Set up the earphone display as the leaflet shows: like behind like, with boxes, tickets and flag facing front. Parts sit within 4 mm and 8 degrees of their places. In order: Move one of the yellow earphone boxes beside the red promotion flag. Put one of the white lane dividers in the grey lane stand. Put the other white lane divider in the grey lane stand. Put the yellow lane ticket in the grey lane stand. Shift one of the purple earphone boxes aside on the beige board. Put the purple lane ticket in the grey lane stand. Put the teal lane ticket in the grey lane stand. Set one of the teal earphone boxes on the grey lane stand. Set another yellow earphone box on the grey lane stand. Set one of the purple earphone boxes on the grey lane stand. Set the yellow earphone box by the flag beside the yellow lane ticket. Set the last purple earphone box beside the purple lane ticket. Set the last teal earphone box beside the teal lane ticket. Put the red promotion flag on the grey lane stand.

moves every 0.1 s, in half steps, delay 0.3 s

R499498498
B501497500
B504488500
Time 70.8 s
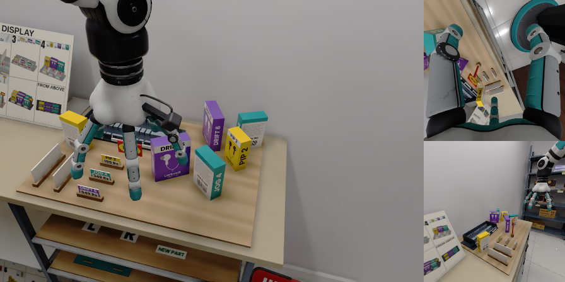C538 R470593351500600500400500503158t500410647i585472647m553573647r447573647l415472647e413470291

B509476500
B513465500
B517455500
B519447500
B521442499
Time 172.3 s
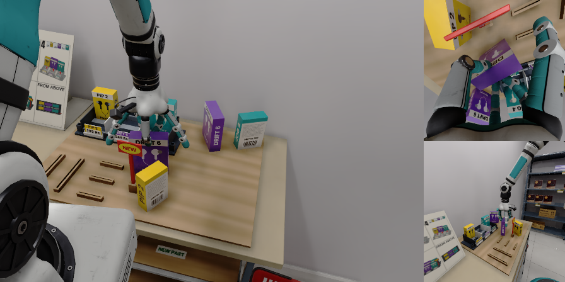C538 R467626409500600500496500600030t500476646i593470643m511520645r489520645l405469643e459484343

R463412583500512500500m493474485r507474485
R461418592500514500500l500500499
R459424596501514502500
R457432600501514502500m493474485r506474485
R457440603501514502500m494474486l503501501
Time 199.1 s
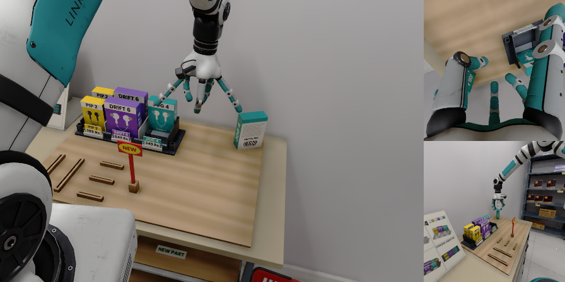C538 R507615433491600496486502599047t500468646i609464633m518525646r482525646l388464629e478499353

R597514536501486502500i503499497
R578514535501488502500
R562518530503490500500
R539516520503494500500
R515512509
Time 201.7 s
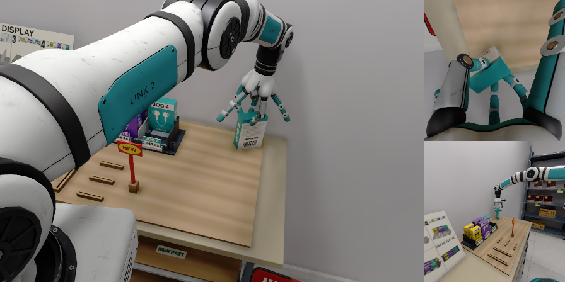C538 R537631445488599496470500595036t500473646i612463629m515521646r485521646l388464629e496540362

Ri494502505m490476485r510477485l506502505
R498496497i494502504l506502504
R496496495i494502504m491476486r509477486l506502504
Ri494502504l507502504
Ri493502504m492475486r508477486l507502504
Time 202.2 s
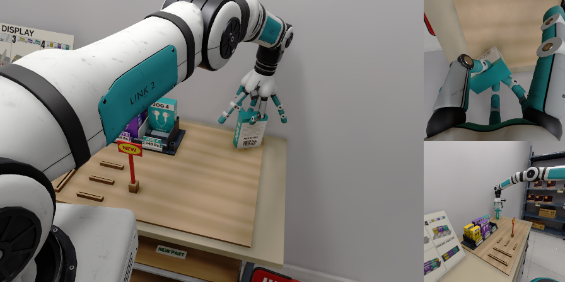C538 R537631445488599496470500595030t500476645i602467638m510520644r489520644l398467637e496540362

Ri493502504r508476486l507502504
Ri494502503m493475485l506502503
R498492497t500531479i495502503l505502503
R494474492502494499500
R486454486502484499500m493475485r507476486
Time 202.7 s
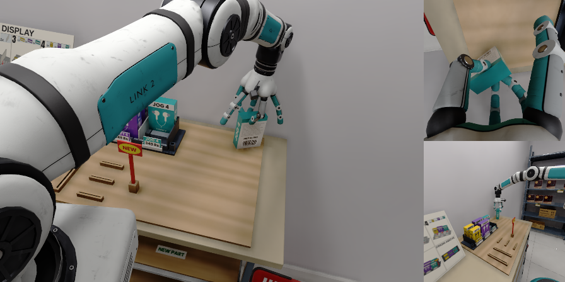C538 R537630444488599496470500595030t500475645i594469643m510519645r489519644l406470643e496539362

R472440474504466499500
R457438462506452498500i499500500m494475486r506476487l501500500
R445436457505438496500
R434436455505424496500
R427438459506416495500
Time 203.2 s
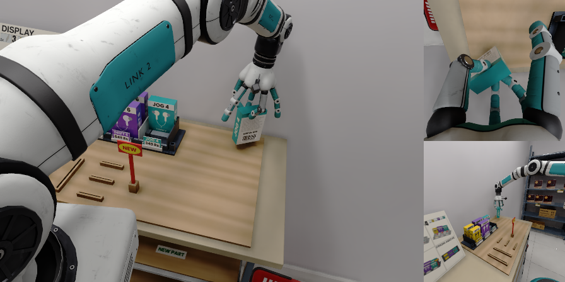C538 R533621441490599496453498588029t500475645i590471645m511519644r489519644l410471645e492519358

R422442462505412496500m495475486r505476486
R422446469502410496500
R421450478502410496500
R421452484501412494500m496475487r504476487
R421456491499412496500
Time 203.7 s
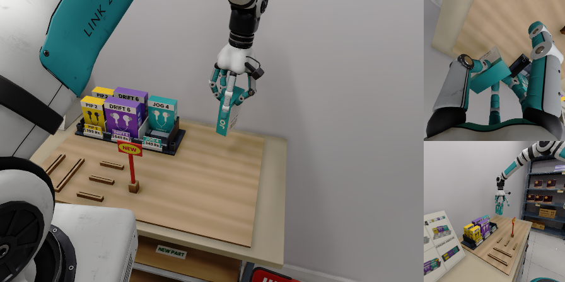C538 R515606430497600497406498533029t500475645i589471645m511518644r489518644l411471645e479494348

R420460499498410497500
R418464506496412495500
R417468512495412494500m497475487r503476487
R418472519495412497500
R425482524493418498500
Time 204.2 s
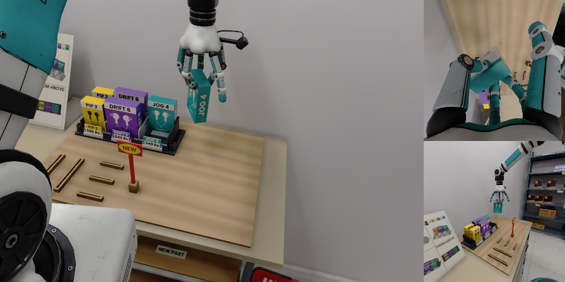C538 R493594428504600497412502452029t500475645i589471645m511518645r489518644l411471645e466484342

R434494526493430498500m498475487r502476487
R449506522495446497500
R468516515496466498500
R486518508498482501500m499475488r501476488
R497514502
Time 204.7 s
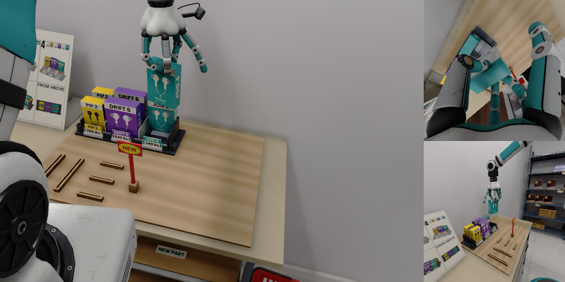C538 R473590435511599497467500406029t500475645i589471645m511518645r489518644l411471645e458485345

R502508499
R500502497502500499500
hold
Rm500475488r500476488
hold
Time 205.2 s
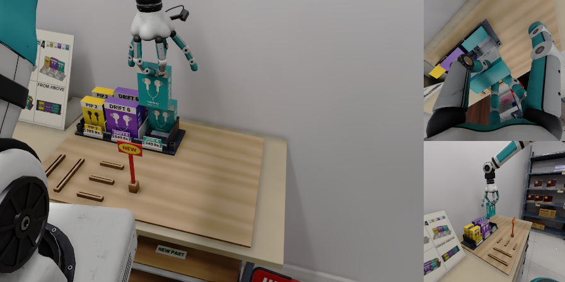C538 R470594437512599496479499402029t500475645i589471645m512518645r488518644l411471645e457487347

hold
hold
R506498498m501475488r499476488
hold
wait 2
R498506494504500499500m502475488r498476488
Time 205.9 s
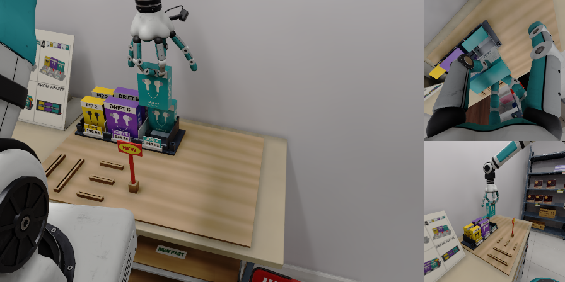C538 R471594437512599497479500402029t500475645i589471645m512518645r488518644l411471645e457487347

R495518491509500498500
R497534492507498499500
R499552496
R502572499t500532478m503475488r497476489
R502582499
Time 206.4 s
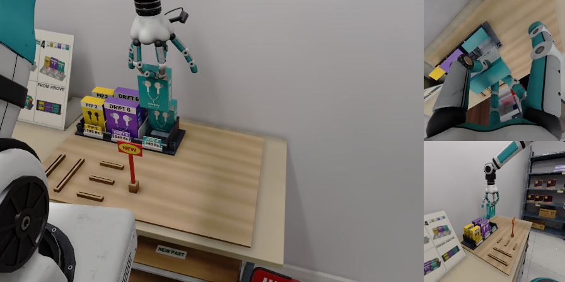C538 R470597436513599501479503402029t500475645i589471645m512518645r488518644l411471645e456486346

R502586496
R502582496
R502568496
R503552498m504475489r496476489
R502534499
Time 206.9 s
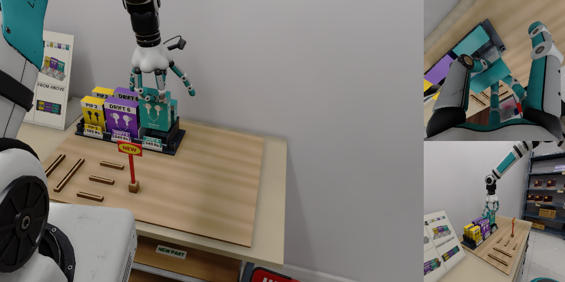C538 R470618436513599501480503402029t500475645i589471645m512518645r488518644l411471645e457495354

R502520499
R500508497
Rm505475489r495476489
hold
hold
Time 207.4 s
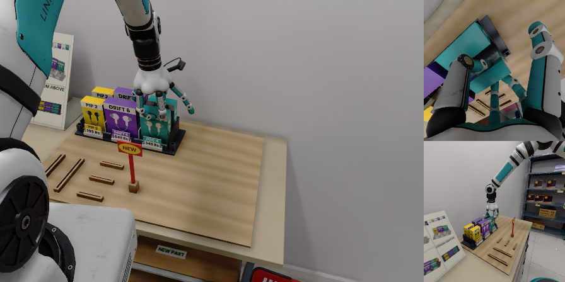C538 R470629436513599501480504402029t500475645i589471645m512517645r488518644l411471645e457500358

Rt500518490m498489495r501489495
Rt500501500m499500500r500500501
Rt500499500m501500500r499500500
Rm501500500r499500500
Rt500500499m502500500r498500500
Rt500500499i502499499m502501500r498501500l498500499
Rt500499499m503502500r497502500
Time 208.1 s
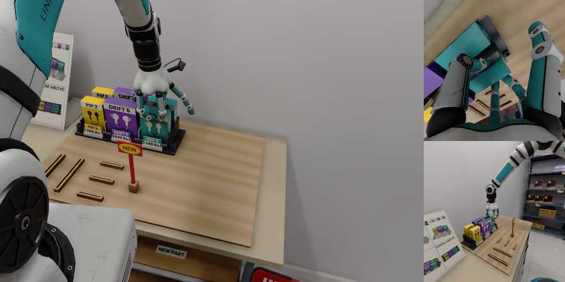C538 R470629436513599501480504402032t500472646i589471645m512519645r488519645l411471645e457500358

Rr497502500
R502484499
R502462499500502500500r499500500
R500444490503516500500
R497442477505538503500i501500499r500501500l499499499
R496446465507558505500t500500502i522493485m500500502r500500502l478492485
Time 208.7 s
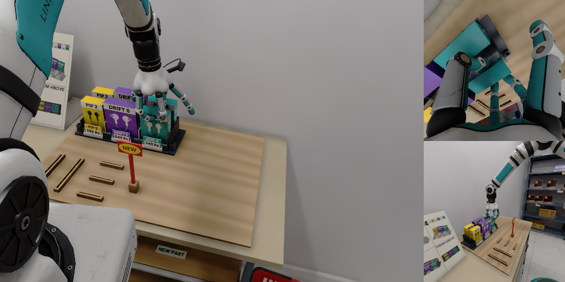C538 R470627436513599501480504402038t500471645i591470644m515521645r485521645l409471644e457498357

R493456459508574504500t500504502m498497502r502498502
R492464458508582504500t500507501m496494501r504494501
R491470456507582505500t500510500m497496500r506492500
R492474455507582505500t500506500m496495500r503496500
R492476455505584503500t500505500m497496500r503496500
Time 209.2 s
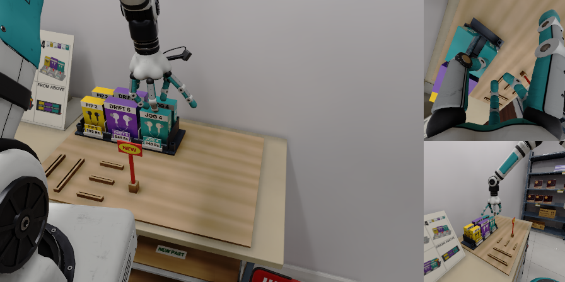C538 R468613428511599502431509428033t500474647i611464631m514519647r486520647l389464631e456487347

R492478455505584503500t500503499m498497499r502497499
R492482455507582505500t500511494i497501503m494492495r506491495l504502504
R492484455505582506500t500501500i501500499m499499500r500499500l499500500
R492484455504584505500t500505498i499501501m497496498r502496498l502501502
R491486456504584505500t500507496i497501503m495493496r504495496l504501504
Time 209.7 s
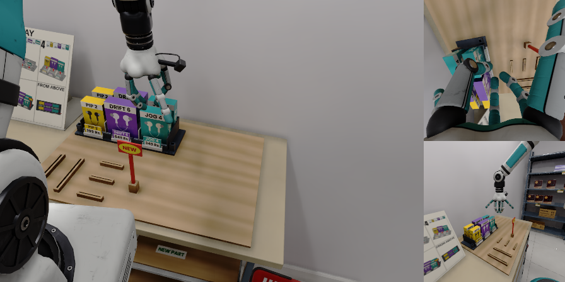C538 R466608417508600501401508490018t500482646i612463630m510514646r490514646l388463629e456479337

R491490456504584505500t500498501i502499498m501501501r499501501l499500499
R492492455502584503500m503504503r497504503
R492494455502582503500t500493505
R492496455501582504500t500497502
R492500455501584504500
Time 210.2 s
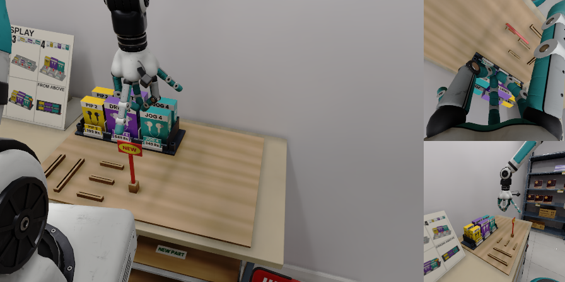C538 R463605406505600501423503564007t500488643i610464632m507509644r492509644l390464632e455473328

R494504457501582504500r500501500
R492510458501578504500
R494520464500566503500
R497528474500550503500
R499528483500530503500
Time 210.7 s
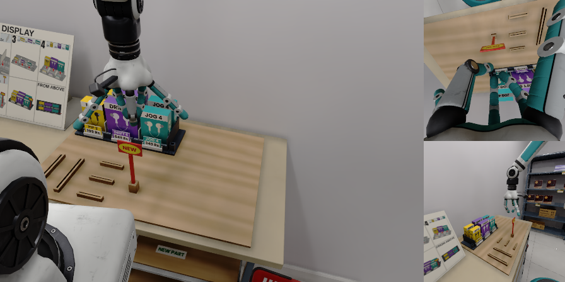C538 R460605394501600500489500599017t500483647i613463629m510513647r490513647l387464629e455470322

R501520492500512500500
R502510496
R500502497
hold
hold
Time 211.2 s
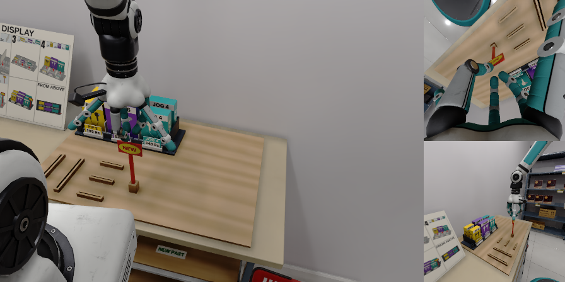C538 R459611389500600500521500598017t500483647i613463629m510513647r490513647l387464629e455471324

hold
R503520498
R503538495t500502500m498498499r501499500
R502536496t500505500m496495499r503496500
R500520497
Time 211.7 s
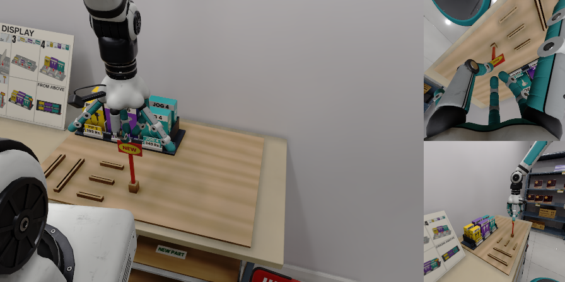C538 R459612389500600500521500598017t500483647i613463629m510513647r490513647l387464629e455471325

R502508496t500505500m497496500r503496500
Rt500505500m497496500r503496500
Rt500505500m497496500r504496500
Rm496495502r505495501
Rt500502498m498498498r503497498
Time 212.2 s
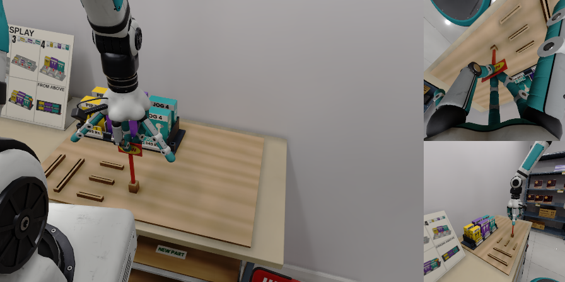C538 R459619389500600500521500598007t500489647i613463629m507509647r492510647l387464629e455474329

Rt500505496i498501502m496496495r504495495l504501503
Rt500507496i495502505m495495494r504495494l506502505
Rt500508497i493502506r505494496l506502505
R500496497t500507497i494502506m495494496r505494496l506502505
R500484497t500506497i494502505l506502505
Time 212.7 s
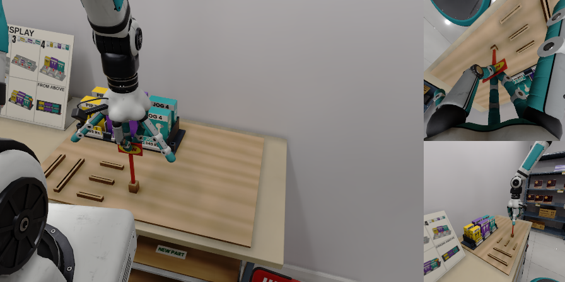C538 R459619389500600500521500598003t500491646i612463630m506507648r493508648l389464631e455474329

R502470499i495502504l506502505
R502460499l506502504
R503458500l506502504
R511458517
R523460538m495494496l505501503
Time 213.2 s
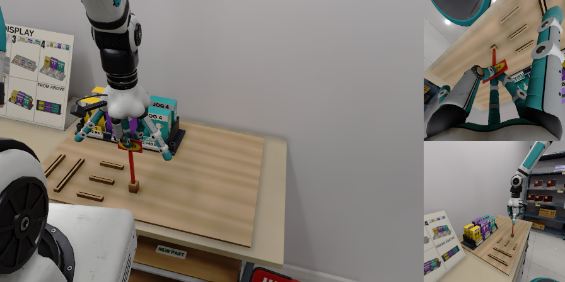C538 R459615389500600500521500598003t500492647i602467638m506508648r493508648l398467638e455471325

R538466567503500500500
R551470590
R556476603
R557482605502500499500
R554488600504500499500
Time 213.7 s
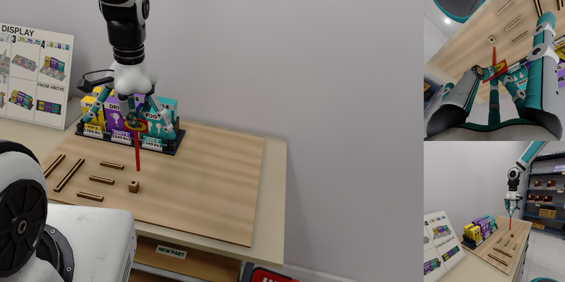C538 R465605400500600501521499598003t500492647i600468640m506508648r493508648l405469642e458473327

R551494590
R535510564
R523524538
R510530515
R504528502
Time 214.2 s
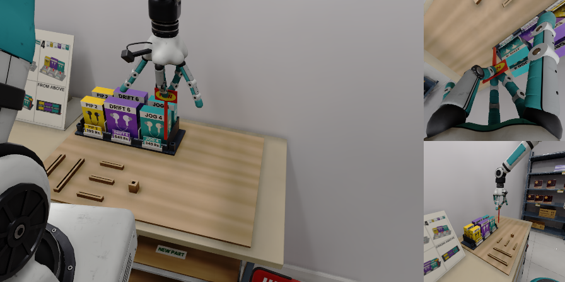C538 R479602427500600502521498598003t500492647i600468640m506508648r493508648l405469643e464484343

R499520496
R500508497503500500500
R500502497r506494495l501501500
R500500497502500499500
hold
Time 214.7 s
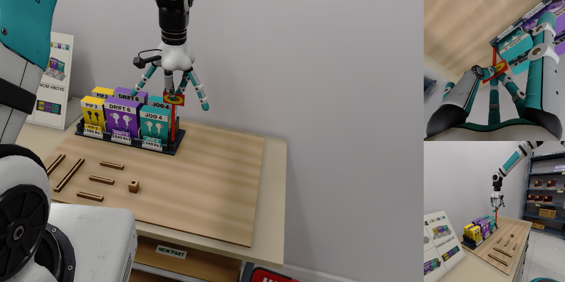C538 R481609430500600503521497598003t500492647i600468640m506508648r493508648l405469643e465487346

hold
hold
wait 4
R500498497497504502500
R500498497495506504500
R502502499496504501500
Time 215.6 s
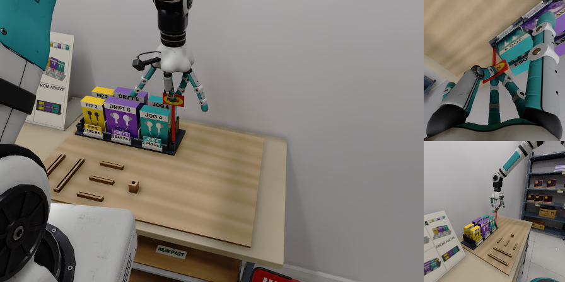C538 R481609430501600503521497598003t500492647i600468640m506508648r494509648l407470643e464487346

R500504497497502500500
R500506497
R500504497
R500508497
R502512499
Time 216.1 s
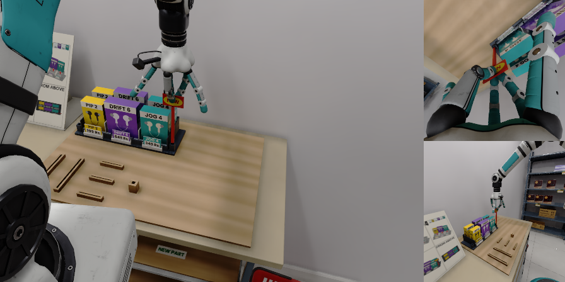C538 R481610430500600500524500597003t500492647i600468640m506508648r494509648l407470643e465489348

hold
hold
R500498497
hold
hold
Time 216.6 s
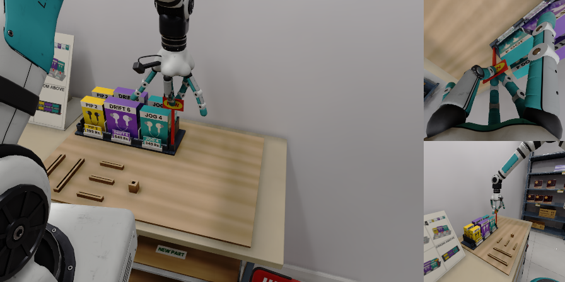C538 R481612430500600500524500597003t500492647i600468640m506508648r494509648l407470643e465490348

hold
hold
R500500497
hold
R500498497
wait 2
R500508497
R500518497
R500522497
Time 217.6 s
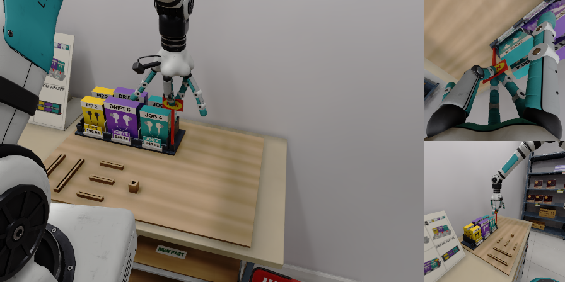C538 R480612430500600500524500597003t500492647i600468640m506508648r494509648l407470643e465490348

R502518499
R502510499
hold
hold
Rt500504498m496496497r505496497
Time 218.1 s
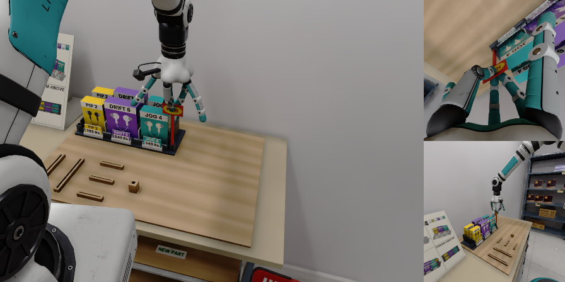C538 R480617430500600500524500597003t500492647i600468640m506508648r494508647l407470643e465492350

Rt500501499i501500500m499499499r502498499
Rt500499500m500501500r499500500
Rr499500500
Rt500499500m500501500r499501500
Rm501501500
Rt500497500m502502500r499502500
Rt500494500i504499497m503504499r498503499l494498496
Rt500495500i508497494m502503499r499502499l487496492
Ri509497492m501502499l485495490
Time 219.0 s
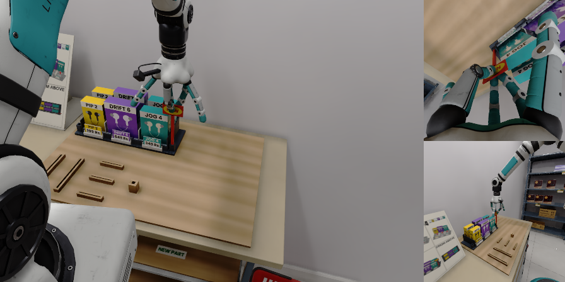C538 R480617430500600500524500597007t500490647i600468640m508510648r492510648l407470643e465492350

Ri508497493l488496491
Rm499500500l492497494
R500494497
R500474497
R500452497t500499500i504499496m501501500r499501500l499500499
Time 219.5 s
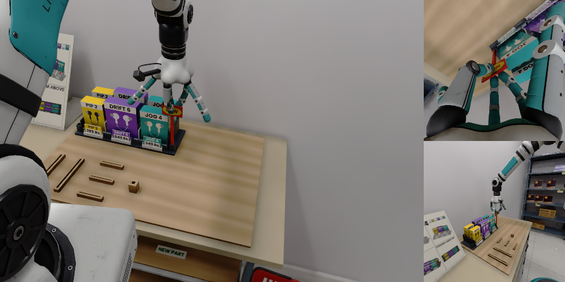C538 R480617430500600500524500597014t500485647i608465634m509512647r491512647l391465633e465492350

R505428491t500495500m503504500r497504500l499500499
R511416476t500492500m505506500r495507500
R525424447t500490500m506508500r494509500
R536446420t500489500m507509500r493509500
R541484414t500490500m506509500r494509500
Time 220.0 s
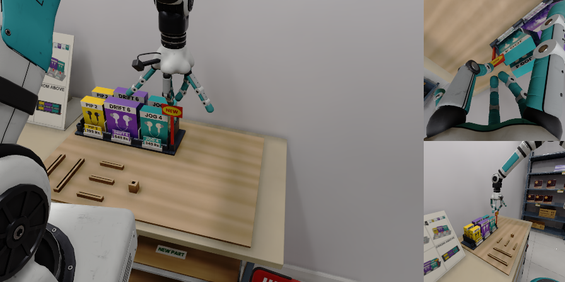C538 R481606429500600501524499597019t500482647i609465633m510514647r490514647l388464629e464485343

R538516422497500500500
R525538445
R515542470
R506532488
R502516493
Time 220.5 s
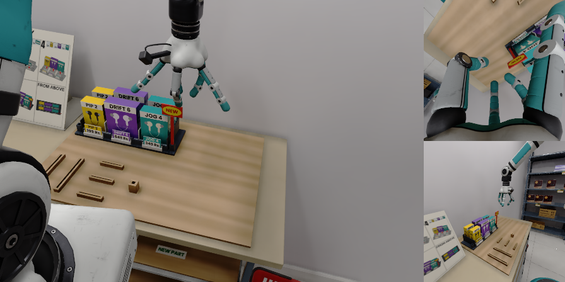C538 R490600410500600500524500597047t500468647i609465633m518525647r482526647l387464629e467476332

hold
hold
hold
hold
hold
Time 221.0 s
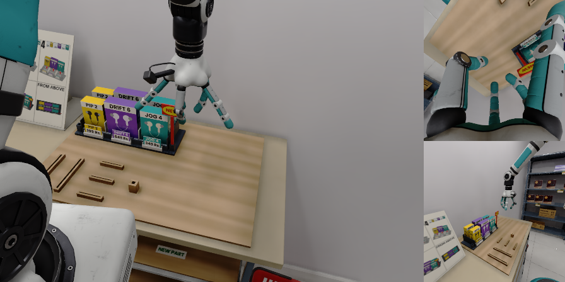C538 R491606407500600500524500597049t500468647i609465633m519526647r481526647l387464629e468477333

hold
hold
hold
hold
hold
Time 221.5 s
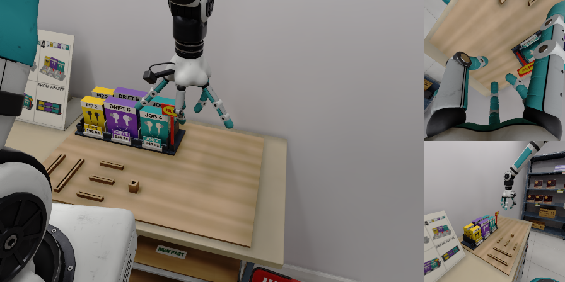C538 R491606407500600500524500597049t500468647i609465633m519526647r481526647l387464629e468477333

hold
hold
hold
hold
hold
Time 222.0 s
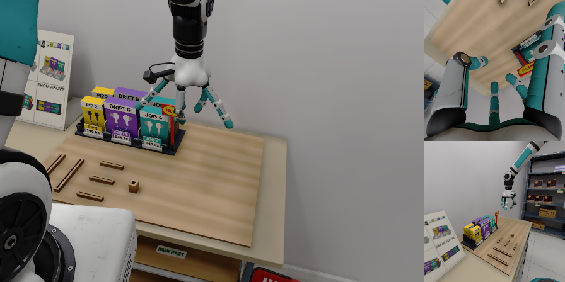C538 R491606407500600500524500597049t500468647i609465633m519526647r481526647l387464629e468477333

done
